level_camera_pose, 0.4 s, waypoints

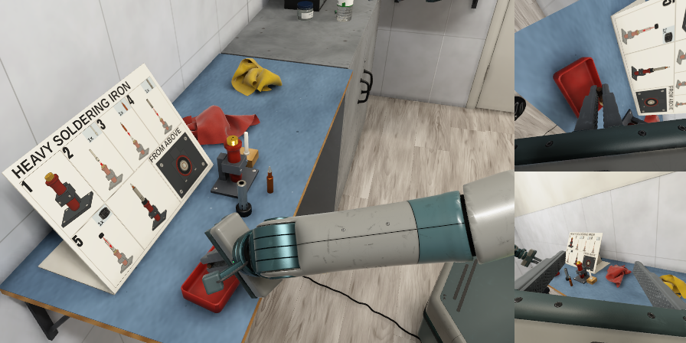R 311 389 1154, -94 7 -34, -30 29 91, 128. L -109 643 524, -48 72 51, -55 -69 47, 9. Camera 721, -3 64 77, 100 4 0
R578597538406507466470529591128 L473661381452572551445431547009

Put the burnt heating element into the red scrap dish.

R578597539406507466470529591128 L473662381452572551445431546008
